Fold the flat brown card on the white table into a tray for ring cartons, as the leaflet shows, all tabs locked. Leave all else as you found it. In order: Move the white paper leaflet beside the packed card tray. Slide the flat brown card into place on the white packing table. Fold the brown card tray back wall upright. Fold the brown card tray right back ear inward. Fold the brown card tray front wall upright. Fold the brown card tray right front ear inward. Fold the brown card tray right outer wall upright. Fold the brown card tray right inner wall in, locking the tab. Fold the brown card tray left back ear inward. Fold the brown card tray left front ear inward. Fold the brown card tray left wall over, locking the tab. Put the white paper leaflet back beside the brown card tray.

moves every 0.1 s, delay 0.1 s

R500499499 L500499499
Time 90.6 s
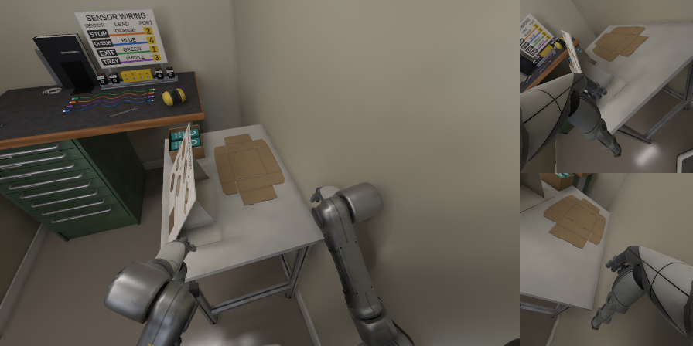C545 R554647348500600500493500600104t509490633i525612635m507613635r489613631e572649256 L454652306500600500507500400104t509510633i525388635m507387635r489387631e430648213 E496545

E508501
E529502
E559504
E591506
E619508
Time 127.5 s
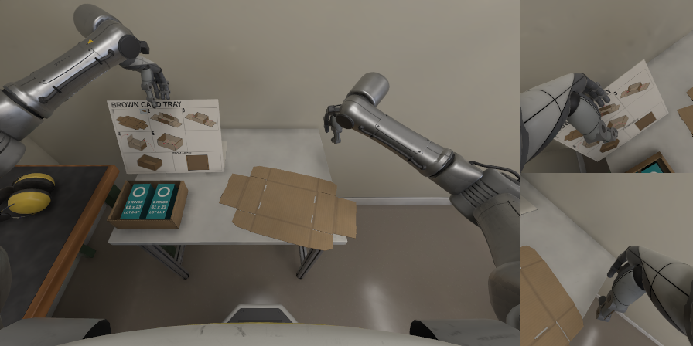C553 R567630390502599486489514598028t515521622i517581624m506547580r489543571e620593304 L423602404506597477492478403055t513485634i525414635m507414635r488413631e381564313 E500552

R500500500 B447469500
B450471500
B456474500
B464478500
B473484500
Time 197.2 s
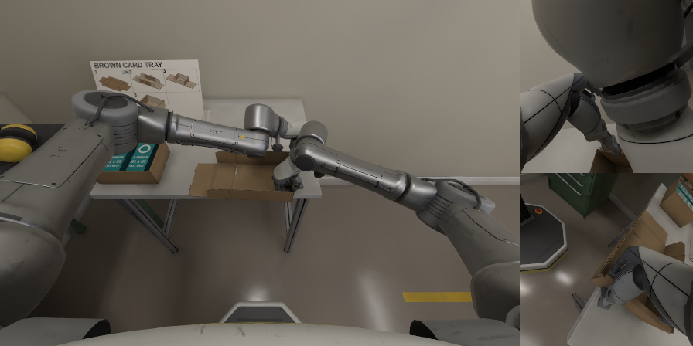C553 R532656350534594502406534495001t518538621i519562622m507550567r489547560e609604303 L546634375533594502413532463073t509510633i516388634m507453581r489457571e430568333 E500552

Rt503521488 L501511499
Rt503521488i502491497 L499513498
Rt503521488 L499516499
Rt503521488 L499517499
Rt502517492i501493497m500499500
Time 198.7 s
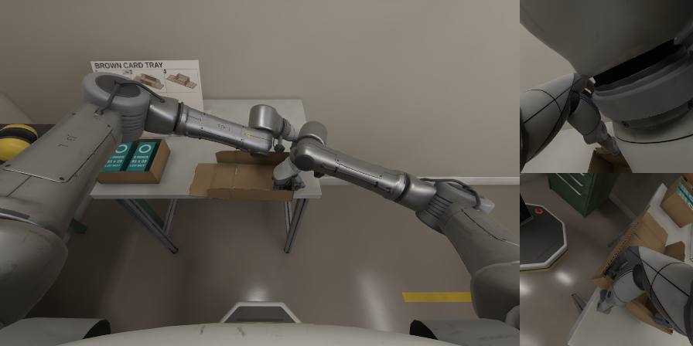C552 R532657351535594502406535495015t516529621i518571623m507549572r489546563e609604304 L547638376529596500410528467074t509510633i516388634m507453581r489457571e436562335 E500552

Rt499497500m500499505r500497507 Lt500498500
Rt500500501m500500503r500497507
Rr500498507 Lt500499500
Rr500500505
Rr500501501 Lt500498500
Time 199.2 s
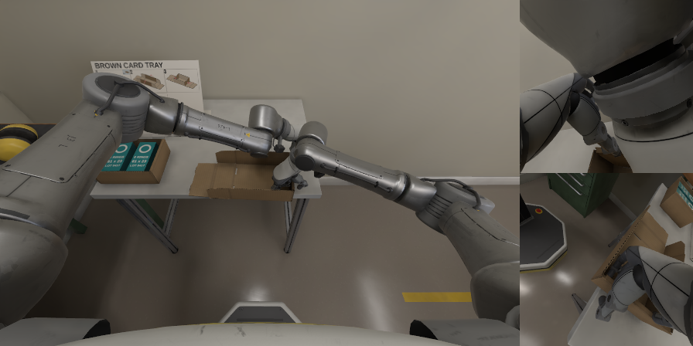C552 R532657351535594502406535495027t515521622i517580623m507547580r489542573e609604304 L547638376529596500410528467074t509510632i516388634m507453581r489457571e436562335 E500552

Rr500501498 Lt501497500
Lt501495501
R500499500500501500500r500500498
R500496501500504501500 Lt501495502
R500492502500507502500
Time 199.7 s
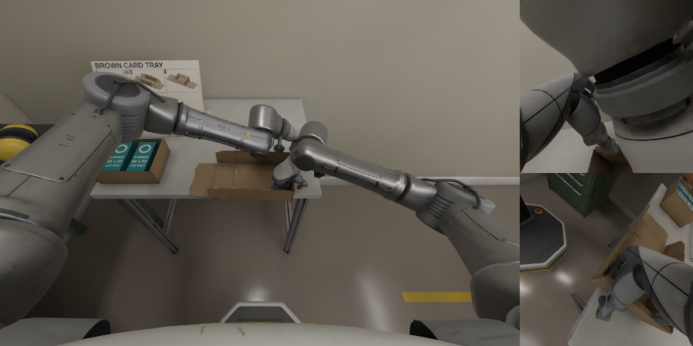C552 R533657351534594502406534496027t515521622i517580623m507547580r489543572e609604304 L547638376529596500410528467073t509510632i516388634m507453581r489457571e436562335 E500552

R500490502500509503500 Lt501496501
R500488502500509503500
R501481501500506505500r500500499
R501474500500502508500 L499509499t501492502i500505501
R501474501500500509500 L495497499502499496500t502490502i500509501
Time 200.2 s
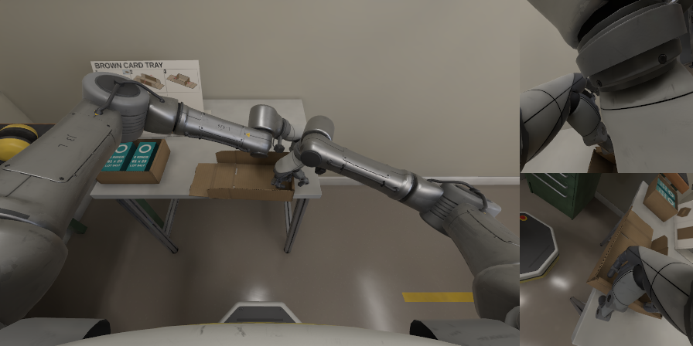C552 R532650351529596498405529509027t515521622i517580623m507547580r489543572e612604302 L547638376529596500410528467073t509510632i516388634m507453581r489457571e436562335 E500552

R500477502501500509500 L487484500503497496500
R497482502501501507500 L470480505503492497500t501495500i500505500
R494487501500502505500 L454485507502488500500t500498500i500503501
R491492504501502505500 L446494506501485501500t500490500i500512501m500500497r500500498
R489496508503502504500 L444499505501483502500t499500500i500501500m500500499r501500500
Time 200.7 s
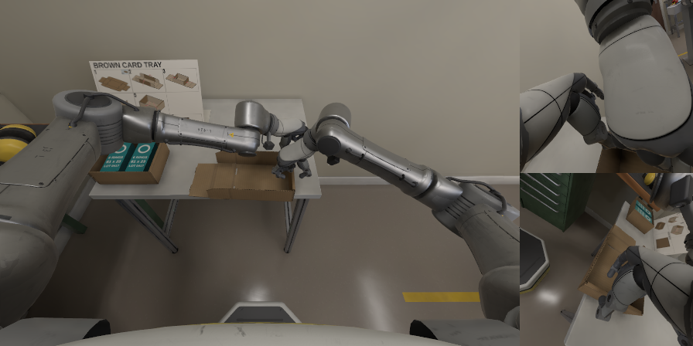C553 R531639352515599499402515511027t515521622i517580623m507547580r489543571e615602299 L535631377529595507414529458058t510500634i516398636m507453581r489457571e420568330 E500552

R485499511504504503500 L445503504501483503500t500494500i500506500m500500499r500500499
R481502513505506502500 L446506504500483503500t500505499i500494499m500500502r500500501
R476511516507508502500 L447508502500483503500m500500501
R474521517509510502500 L446508501500483503500r500500501e470510478
R481532513510512502500 L446510501500484504500
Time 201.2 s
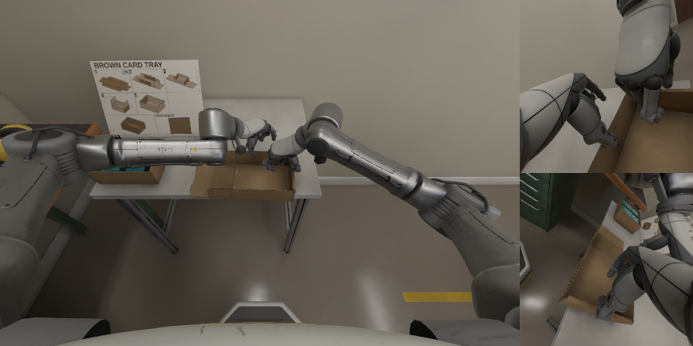C553 R522640359509599505402508521027t515521622i517580623m507547580r489543571e609606301 L506633381521596516431526433054t511498634i516401636m507453580r489457571e398580317 E500552

R490540509509512501500 L447513501499484504500
R497541504506508500500 L450517500498484504500
R499537500 L452520501498485504500
R501529499 L456527501498489504500e486506484
R501522498 L461530501498492503500
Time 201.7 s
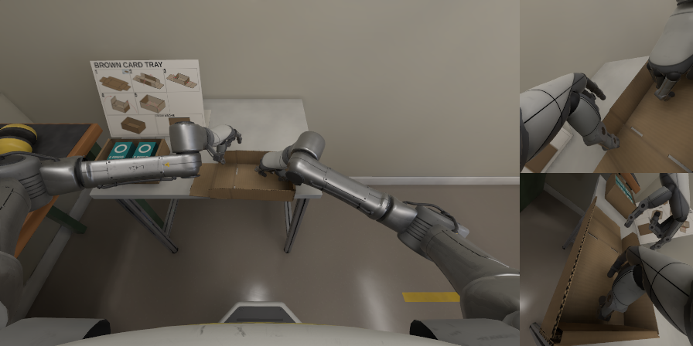C553 R517659365510598515407504536027t515521622i517580623m507547580r489544571e602618294 L477641382510598518452521415057t510499633i516399635m507453580r489457571e385585305 E500552

R502514498 L477519500
Ri499502503
L501501501
Ri499503504
Ri499504504
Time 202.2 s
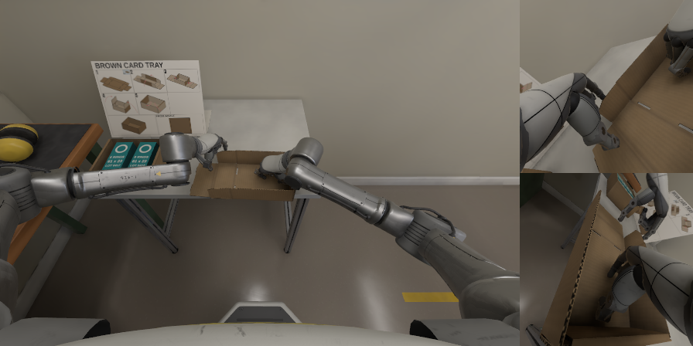C552 R516662366509598516407502537027t515520621i517579621m507547580r489544571e601620294 L466650383507598517457518411057t510499633i516399635m507453580r489457571e381587302 E500552

Ri499504505
Ri499505505
Rt500502502 L501500501
Ri498506505
Ri498507505
R503514498
Ri498508505
R503512498t500502501i498509505 L496502501497499501500
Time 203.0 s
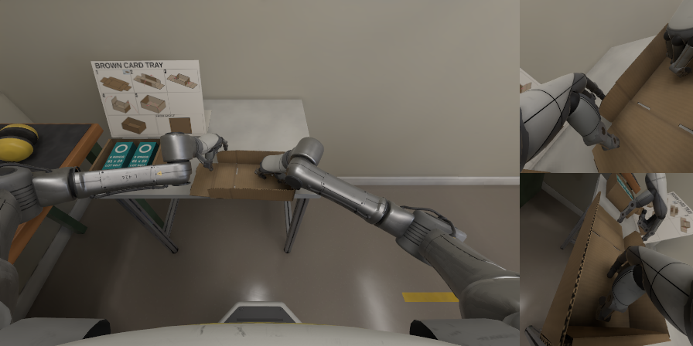C552 R516662366508598517407501536027t515520622i517578622m507547580r489543571e601620294 L466650384507598517457518411057t510499633i516399635m507453580r489457571e382587302 E500552

R503507498 L489507502492499503500
R503504498i498510505 L484510502489499504500
Rt500501500 L482511501488498505500
Rt500499499 L482511500487498505500
Ri499509503 L482510501487499505500
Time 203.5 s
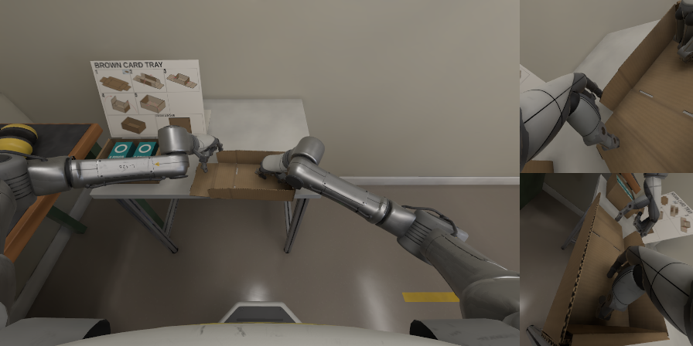C553 R516661365508598516407502536026t515522623i517580624m507547580r489544571e602619293 L460654383501600503459503409057t510499633i516399635m507453580r489457571e382580305 E500552

Ri499509502 L487509497490499504500
L494506488
R501506499i499510502 L499503482499498501500
L499502481500495500500
L498502483500493500500
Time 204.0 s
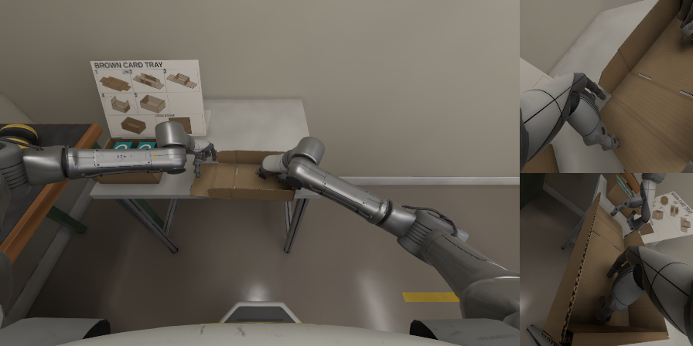C553 R516661365508598516407502536027t515521622i517580624m507547580r489544571e602619293 L454658379496599489461489409058t510499633i516398635m507453580r489457571e381576307 E500552

Ri499509502 L498502483499492500500
R500508500 L499499492499494500500i500505501
R500513500 L498496508i500506501e504493507
R501515499 L504489515503500499500i500507501e505495507
L516479512511500497500e502505500
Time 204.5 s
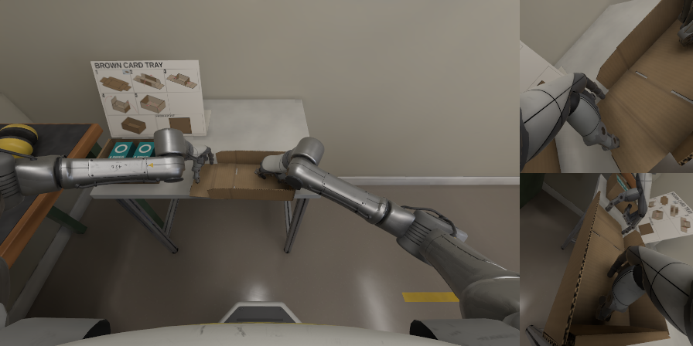C552 R516662366508598517407501536027t515521622i517580622m507547580r489543571e602620293 L453658375498599489471489405057t510499633i516398635m507453580r489457571e380577305 E500552

R502514498 L519480504512499497500i500499500
L511490501507500498500
L503498501
Ri498511505
hold
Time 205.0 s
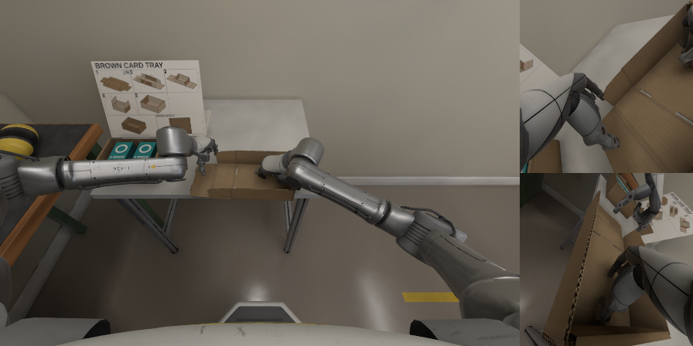C552 R516662366508598517407501536027t515520622i517580622m507547580r489544571e601620294 L459651379501600502471502404057t510499633i516399635m507453580r489457571e380579304 E500552

hold
Ri498512505
Rt500501501 L500501501
hold
Ri498513506
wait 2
Rt500501501 Le501507498
Le502520492
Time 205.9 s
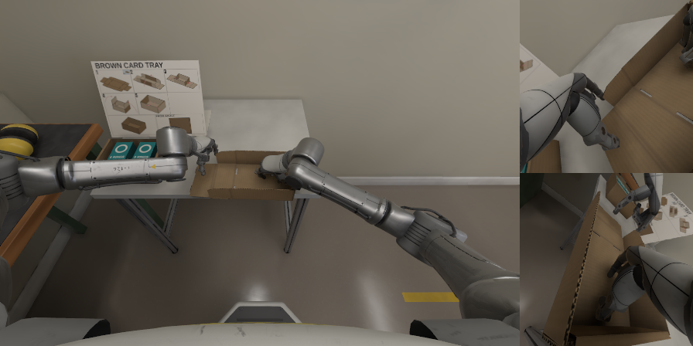C552 R516662366507598517407501536027t515521622i517580623m507547580r489544571e601620294 L459651379501600502471503404057t510499633i516399635m507453580r489457571e380579304 E500552

Le504529488
L500500500e506533486
Le509535485
Le511536485
Le510528489
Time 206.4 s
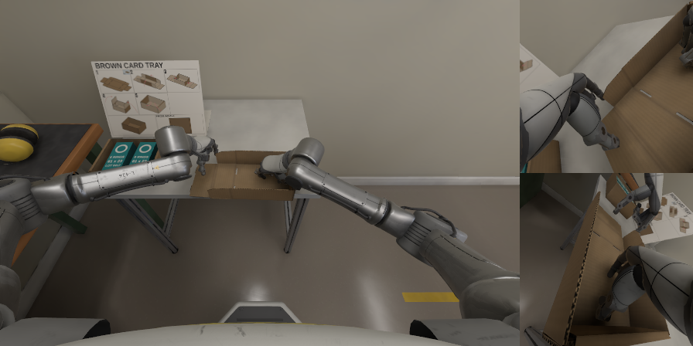C552 R516662366507598517407501536027t515521622i517580623m507547580r489544571e601620294 L459651379502600502471502404057t510499633i516399635m507453580r489457571e382594298 E500552

L500501500
hold
hold
Ri498514505 L503499508504505499500
L508498514507510498500
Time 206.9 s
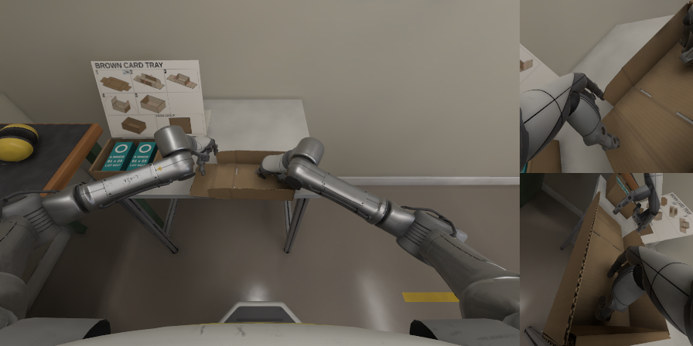C552 R516662366507598517407501536027t515521622i517580623m507547580r489544571e601620294 L459651379501600502471502404057t510499633i516399635m507453580r489457571e384601295 E500552

L515498501508507497500
L520498483507503497500
L517498473
L513498471
L516499474
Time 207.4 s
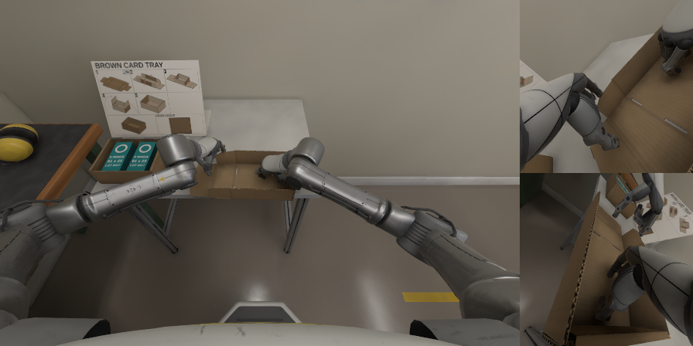C552 R516662366507598517407501536027t515521622i517580623m507547580r489544571e601620294 L466649376506599513462514409057t510499633i516398635m507453580r489457571e384605291 E500552

L521500479
L526500487500500500500i501501500
Ri498515504 L529500494
Ri498515505 L529500503
L527501511i502500500
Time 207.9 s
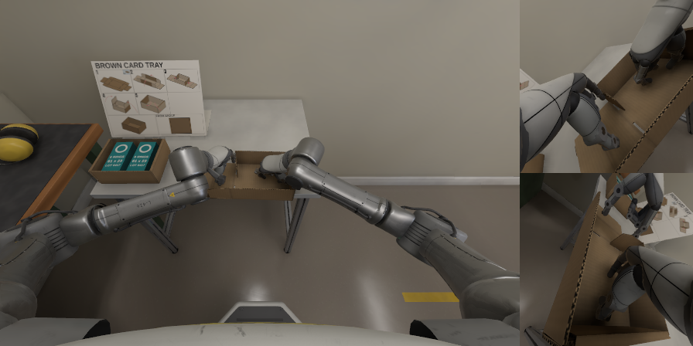C552 R516662366507598517407501536027t515521622i517580623m507547580r489544571e601620294 L478649367506599514463515408057t510499633i515399635m507453580r489457571e390612290 E500552

L522501517
L516501519
Rt500499500 L508500514i500498500
L501500504e500496503
L492500490i500493500
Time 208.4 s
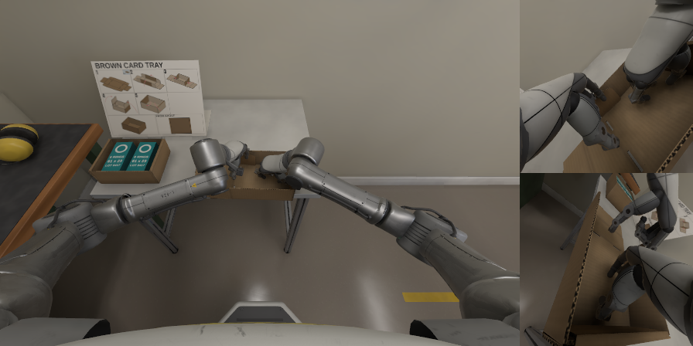C552 R516662366507598517407501536027t515521622i517580623m507547580r489544571e601620294 L488649374506599513462514409055t510499633i517404636m507453580r489457571e400613298 E500552

L483499481i500493500
L474499481
L470498487499500500500i499498500
L472489491495501502500i499501499
L477480489491502504500
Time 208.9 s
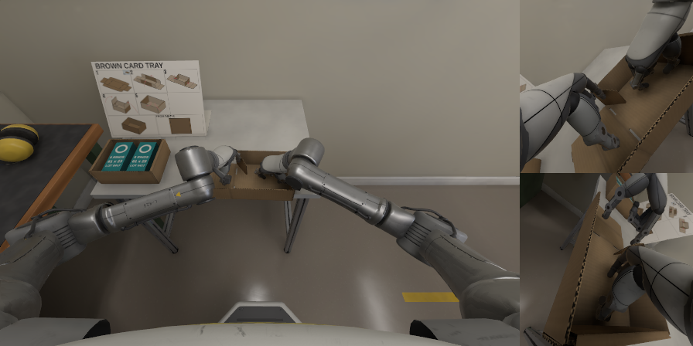C552 R516662366507598517407500536027t515521622i517580623m507547580r489544571e601620294 L478649367506599513462515409058t510499633i517396636m507453580r489457571e391612290 E500552

Ri498516504 L479478480488503505500i500502500
L480481469487504506500
L483487460486505506500e478471501
L486492455486505506500
L490495453487505507500
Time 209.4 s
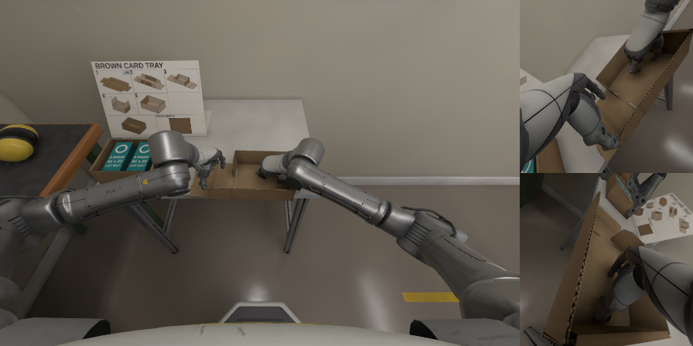C552 R516662366507598517407500536027t515521622i517580622m507547580r489544571e601620294 L466640352497600494456493410057t510499633i516399636m507453580r489457571e378597291 E500552

Ri498515505 L493499453489505506500
L496511463492504504500
L498521478495503503500
L500518502
Rt500499501 L502510522
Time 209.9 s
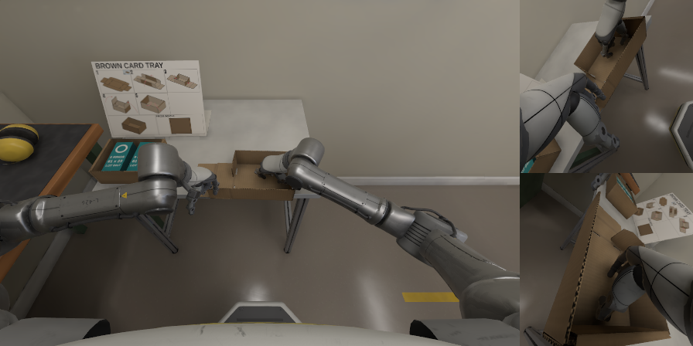C552 R516662366507598517407501536027t515521622i517580622m507547580r489544571e601620294 L462643331488597479451476416057t510499633i516399636m507453580r489457571e374595288 E500552

L505503530499500500500
L509499529
L516498525
L522498520i499498499
L527499512i499497499
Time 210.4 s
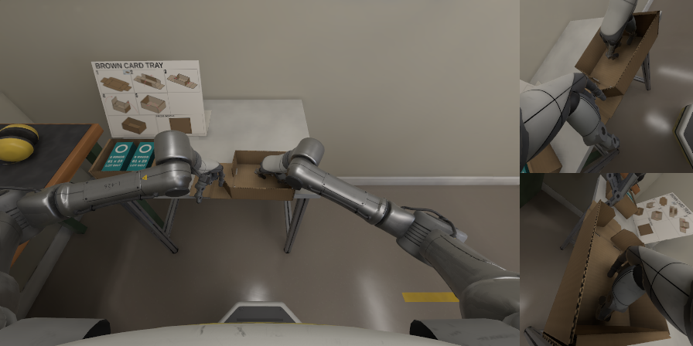C552 R516662366507598517407501536027t515521622i517580622m507547580r489544571e601620294 L467645344487597478451474417056t510499633i516401636m507453580r489457571e381595296 E500552

L529499504i500497499
L528500495
L526501488e517508509
Ri498514505 L520501482
L514501480
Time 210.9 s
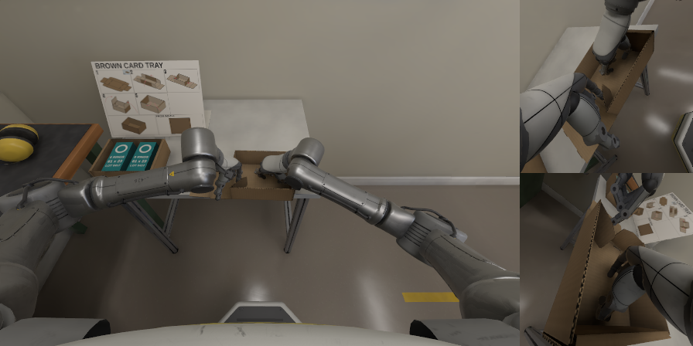C552 R516662366507598517407501536027t515521622i517580622m507547580r489543571e601620294 L481645345487597478451475417058t510499633i515398635m507453580r489457571e392600304 E500552

L507501486i501500500
L501500497
L493500511
L485499522i501502501
L477499521
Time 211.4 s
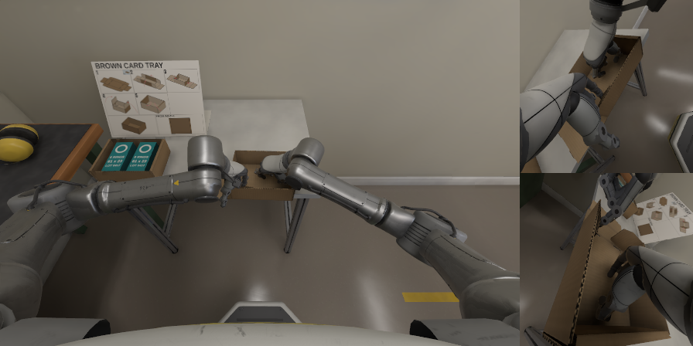C552 R516662366507598517407501536027t515521622i517580623m507547580r489544571e601620294 L484645341487597478451475417058t510499633i516397635m507453580r489457571e394601304 E500552

L472500515500501499500t500497501i500504501
L467501508503507497500t501493501i500506501
R502514498 L465503504506513496500t501488501i500511501m500500497r500500497
R502510498 L464505502507516496500t500500499i500499500m500501500r501500500
R502506498 L465506500505518496500t500500499i500499499m500500501r500500501
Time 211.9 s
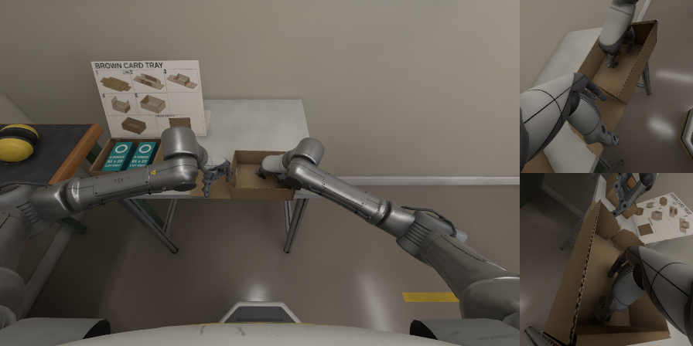C552 R516662366507598517407501536027t515521622i517580623m507547580r489543571e601620294 L468645348488598484442480421048t511493634i517404636m507453580r489457571e381595296 E500552

R501506496t500498501 L467506497504518495500t500501498i500499499
R500507492t500500499 L470506494504518495500t501496497i500503499
R500507487 L474508490504518495500t501495496i500504497
R500508484t500501499i499509503 L478509488504518494500t501495495i499505495
R500508484498500498500t500501500i500503502 L481510488503518493500i500505495
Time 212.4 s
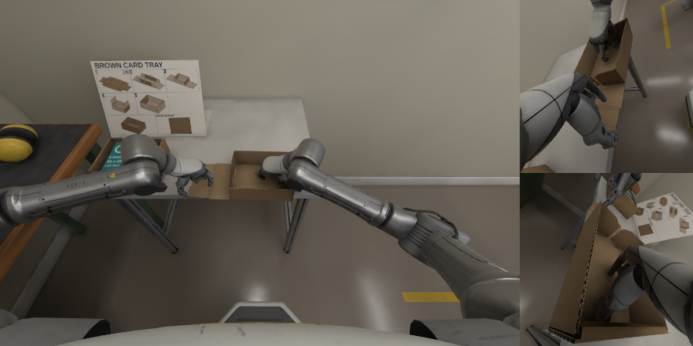C553 R516661363508598517407501537031t515520622i515587625m507547580r489543571e603620292 L452649346493600496417492445044t512490631i517406635m507453580r489457572e365584282 E500552

R500509486t500505499i502490499m500500498r500500498 L485510491503517492500t501496496i500505495
R501513490t500510498i503481497m500500496r500500497 L489512495504515489500t501496496i500505495
R502517494t501516496i504474494r500500497 L492514498504513487500t500495500i500505500m500500499r500500499
Rt500513497m500500497r500500497 L494514500504510485500t501488499i501512499m500500497r500500497
R505513497t498490502i499503502m500500503r500500503 L497514500504508483500t500500499i500501497m500501500r500500499
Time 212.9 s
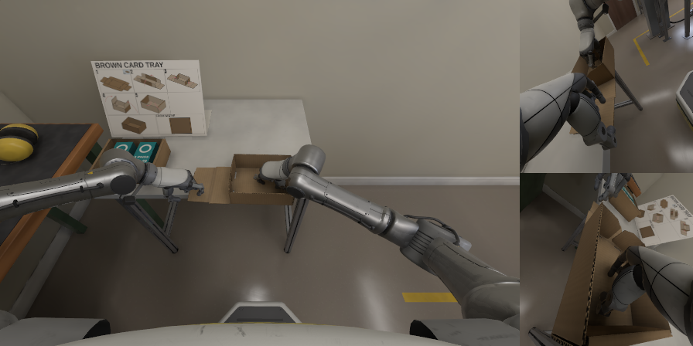C552 R516662359507598517407500537016t517531620i517578621m507547577r489544568e603622289 L445655343511599503405512472033t514483625i516415627m507453580r489457572e360576276 E500552

Rt497483504i498514506m500500502 L499515500504505482500t500501496i500500495m500500501r500500501
Rt496479505i497519507 L500514500504503483500t500503497i500497497
Rt497481504i497520507m500500502 L500509499502502489500t500499498
Rt497483503i496521506 Lt500495500i501506498m500500499r500500499
Rt497485503i496522506 L502500501500500500500t500501500i500501500m500501500r501500500
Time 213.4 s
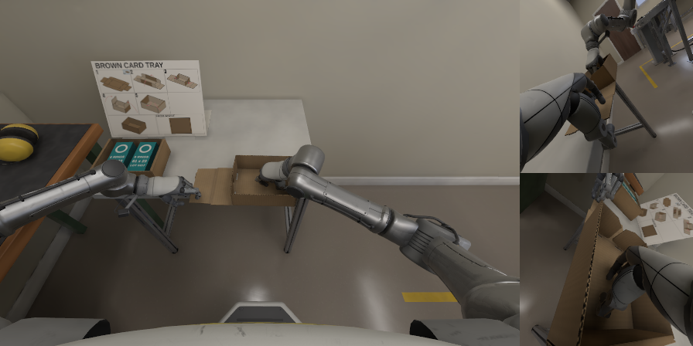C552 R516663359509598516407502537019t516525620i518571620m507547579r489544571e603622290 L445662343540591508410541482029t515481622i517419624m507453580r489457571e362589270 E500552

Rt497487503i496523506 Lt500499500i500502500m500501500r500500499
Ri496523506 L501500500t500501500i499497501m500500501r500500501
Rt498491503i496523506 L501501500500500499500
Rt498493503 L505506499501499493500
Rt499495503i497522505 L509511499503498488500
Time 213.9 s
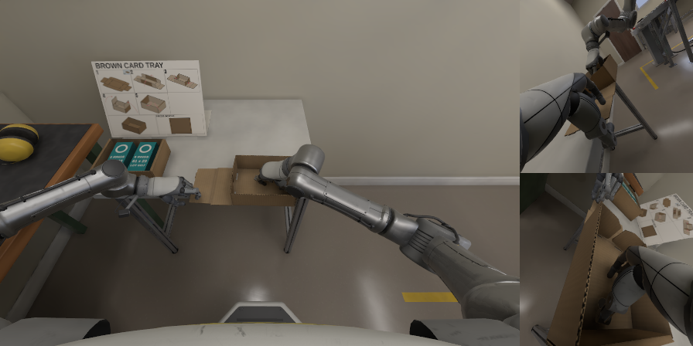C552 R516662359509598516407502537030t514516622i517578621m507547580r489544571e603622290 L445662344540591509411541482026t515479622i517420624m507453581r489457571e362590270 E500552

Rt499496503 L512509504502498490500
Rt499497502i497521504 L514504510501499495500
Rt499498502 L515500512e508505512
L514495509500500499500e504499512
Rt500499502i497518504 L509482506
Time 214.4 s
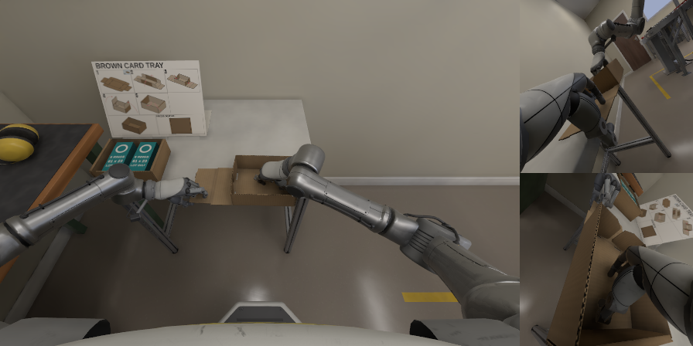C552 R516662359508598516407502537032t514516623i517581622m507547580r489544571e603622290 L451665347552585512418553481027t515479622i516419624m507453581r489457572e368600270 E500552

Rt500500502 L504469503
Rt500501502i497517504 L506458505501500499500
L512455508501500496500e494482508
Rt500502501i497516504 L521456512501501493500e500490513
Rt500503501 L529460515502502492500
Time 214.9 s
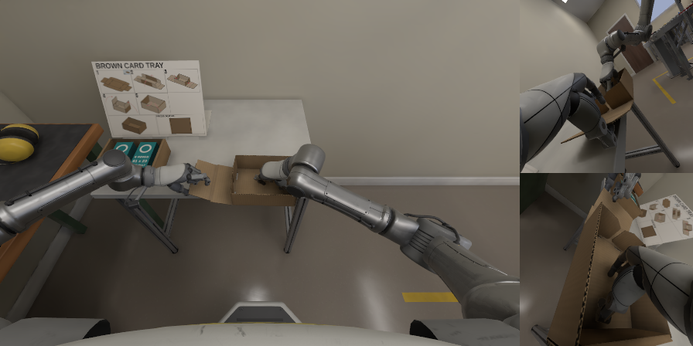C552 R516662359508598516407502536031t514517623i517582623m507547580r489544571e603622291 L456648350554583513419556482028t515480623i516419624m507453581r489457572e365592273 E500552

L536465515502503491500t500499499
Rt501504501i498515505 L540471514502503491500t500498499
L541480511501502491500e519514520
Rt501505501i498514505 L540487508501502492500e520514519
Rt501506500 L538493505501501494500e520515516
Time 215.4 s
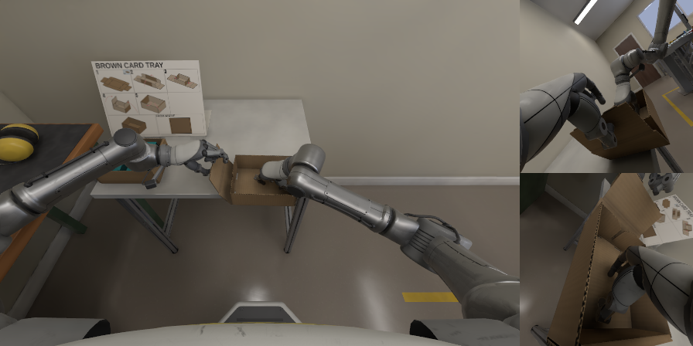C552 R516662359508598516407502536031t514517623i516582623m507547580r489544571e603622290 L475630357567573512428568487027t515480622i516419624m507453581r489457572e371595284 E500552

Rt501507500i498513504 L531497503501500495500t500498500e516512511
L501502499501500500500
Rt501507500 L469505496500500504500
L452505494499499507500
Ri498512505 L449504494498498509500e475475482
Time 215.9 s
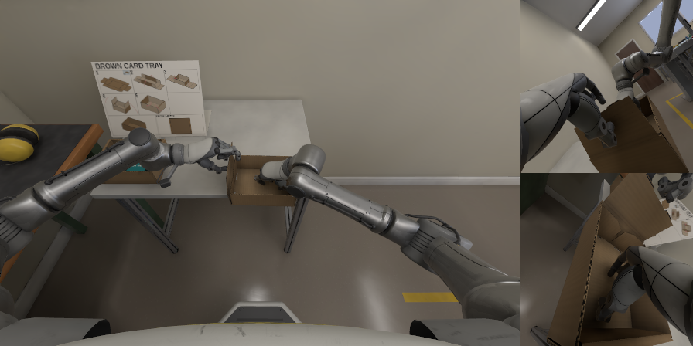C552 R516662359507598516407501536029t515520623i516582623m507547580r489544571e603622290 L481629357570571512430571489026t515478622i516419624m507453581r489457572e374597285 E500552

Rt501505500 L449502495498499509500e476471484
Ri498512505 L448502496497500509500t500501501
Rt501503500i498512505 L449508494498499508500
Ri498512505 L451516491498498508500t500501500
Rt500501500i498512505 L457528489498498507500e490492483
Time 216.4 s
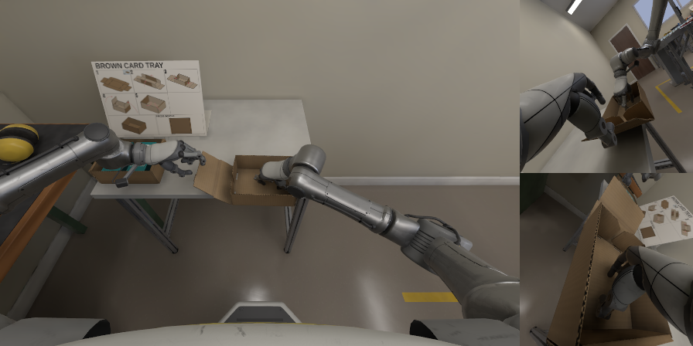C552 R516662359507598517407501536024t515524622i517581623m507547580r489544571e603622290 L453631354557581512420559485027t515479622i516419624m507453581r489457572e362585275 E500552

Rt500500499 L467537491498498506500
Rt500499500 L486539496499499505500
Ri498512505 L505532500
Rt500498500 L521512501499501501500
Rt500497500 L531491501500502500500
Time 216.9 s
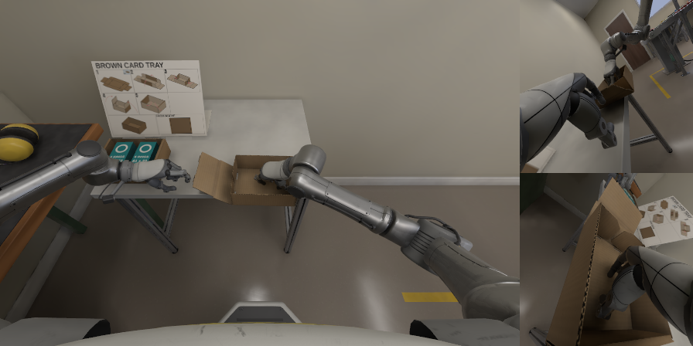C552 R516662359507598517407500536024t515523622i517580623m507547580r489544571e604622290 L440649351550586512416551482027t515479622i516419624m507453581r489457572e362588270 E500552

L535482502500503501500e504493517
Ri498513505 L537484501500504501500e506493521
L537488501500506500500e509498522
L537492501500507500500e512503522
Ri498513505 L535495500500507500500i500501499e514505522
